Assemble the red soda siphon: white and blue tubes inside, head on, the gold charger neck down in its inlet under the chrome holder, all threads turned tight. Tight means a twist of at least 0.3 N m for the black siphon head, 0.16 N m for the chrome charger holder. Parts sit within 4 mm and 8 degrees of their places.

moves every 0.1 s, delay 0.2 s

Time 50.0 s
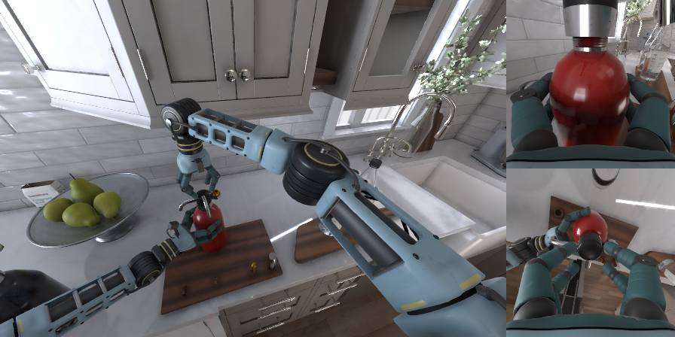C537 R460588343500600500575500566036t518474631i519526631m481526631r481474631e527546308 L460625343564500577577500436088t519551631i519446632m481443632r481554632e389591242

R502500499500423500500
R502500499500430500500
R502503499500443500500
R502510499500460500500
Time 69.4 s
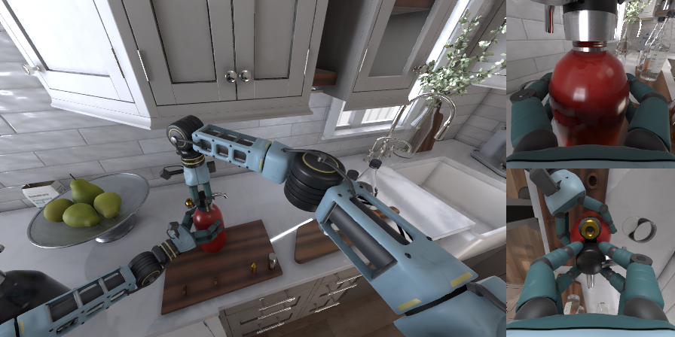C537 R460598343500600500472500596020t519482630i519518630m481518630r481482630e528552309 L460626343564500577577500436088t519550632i519445632m481442631r481553632e389591242

R502499499500575500500 Li501547495m501541499r501458497
R502499499500576500500 Lt500470499i501547495m501541499r501458497
R502499498500576500500 Li501547495m501540500r501458497
R502499498500576500500 Li501547495m501540500r501458497
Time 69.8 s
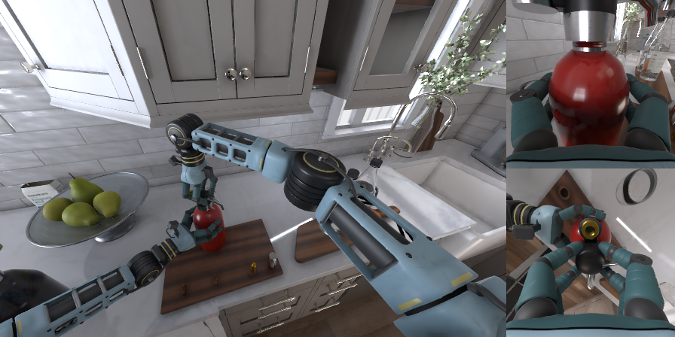C537 R459596344500600500548500588020t520483629i519518630m481518630r481482630e527550309 L459623344565500576576500435088t518550632i519446632m481442631r481553632e387590243

R502499498500576500500 Li501547495m501541499r501458497
R502499499500576500500 Li501547495m501541499r501458497
R502499499500576500500 Li501547495m501541499r501458497
R502499499500576500500 Li501547495m501540499r501458497
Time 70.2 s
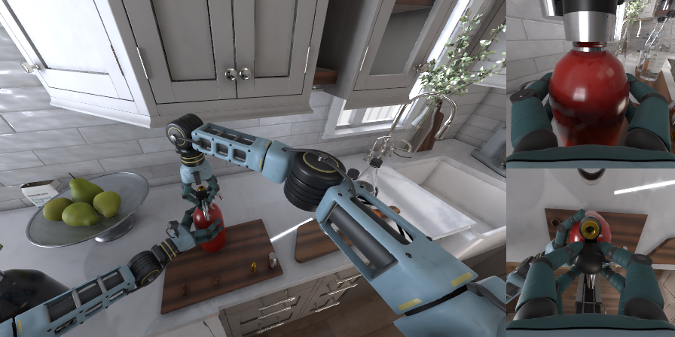C537 R459596344500600500597500524020t520483629i519518630m481518630r481482630e527550309 L459623344565500576576500435088t519550632i519446632m481442631r481553632e387590243

R502499498500576500500 Li501547495m501540499r501458497
R502499498500577500500 Li501547495m501541499r501458497
R502499498500577500500 Li501547495m501541499r501458497
R502499499500576500500e498505499 Li501547495m501540499r501458497
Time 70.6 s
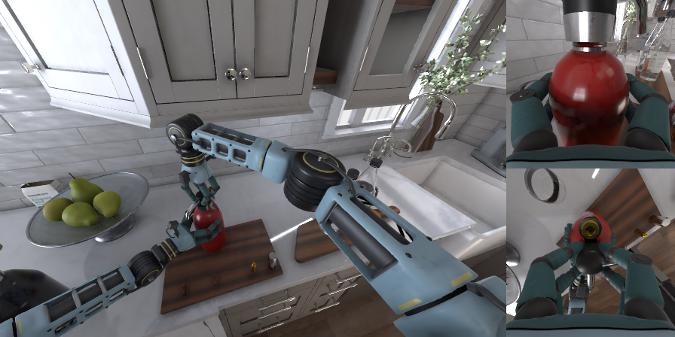C537 R459596344500600500583500445020t520483629i519518630m481518630r481482630e527550309 L459623344565500576576500435088t519550632i519446632m481442631r481553632e387590243

R502499499500576500500 Li501547495m501540499r501458497
R502499499500575500500 Li501547495m501541499r501458497
R502499498500571500500 Li501547495m501541499r501458497
R502499498500565500500 Li501547495m501540499r501458497
